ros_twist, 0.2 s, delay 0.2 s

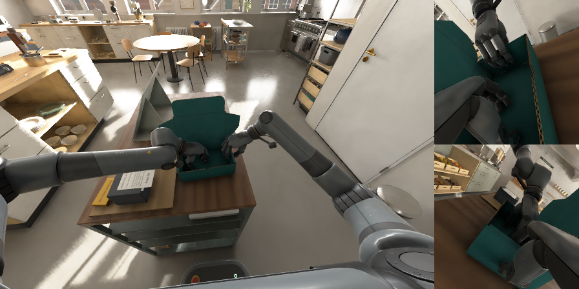R 533 -106 899, -3 24 -97, -7 97 24, 4, tips 17 37 122, 24 57 124, 6 58 124, -14 61 120. L 524 42 879, 0 0 -100, -54 84 0, 43, tips 16 -16 123, 26 -77 124, 6 -75 124, -15 -77 121. Base. Camera 127 -8 1411, 69 -6 -72, -9 -100 0

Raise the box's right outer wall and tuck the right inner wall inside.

right_twist: {linear: {x: 0.001, y: 0.001, z: -0.014}, angular: {x: -0.09, y: 0.00, z: 0.00}}
right_gripper: {position: 0.000}
right_thumb: {thumb_x: -0.005, thumb_y: -0.046, thumb_z: 0.025}
right_index: {index_x: 0.000, index_y: 0.030, index_z: 0.016}
right_middle: {middle_x: 0.000, middle_y: 0.015, middle_z: 0.011}
right_ring: {ring_x: 0.000, ring_y: 0.005, ring_z: 0.005}
left_twist: {linear: {x: 0.001, y: -0.001, z: 0.003}, angular: {x: 0.00, y: 0.00, z: 0.00}}
left_gripper: {position: 0.029}
left_thumb: {thumb_x: 0.000, thumb_y: 0.000, thumb_z: 0.000}
left_index: {index_x: 0.000, index_y: 0.000, index_z: 0.000}
left_middle: {middle_x: 0.000, middle_y: 0.000, middle_z: 0.000}
left_ring: {ring_x: 0.000, ring_y: 0.000, ring_z: 0.000}
cmd_vel: {linear: {x: 0.000, y: 0.000}, angular: {z: 0.00}}
